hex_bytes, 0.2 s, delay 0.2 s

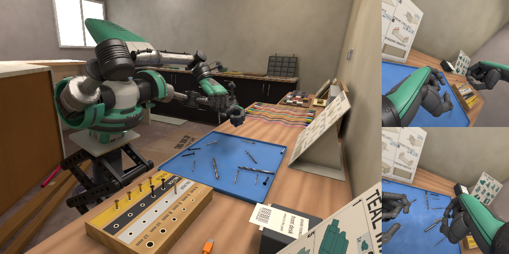R 115 229 844, 10 100 -1, 58 -7 -81, 0, tips 17 36 106, 19 52 108, 7 44 67, -10 41 60, -22 41 54. L 159 267 923, -67 17 -72, -73 2 68, 12, tips 17 -28 106, 18 -66 108, 7 -44 74, -10 -40 65, -22 -39 60. Base. Camera 426, 1 32 95, 100 -4 0

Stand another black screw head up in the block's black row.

54A9888167F179986BFFF80080080080080080080080080080080080080080080077888C8876C26168DAE0F800800800800800800800800800800800800800800800800800800
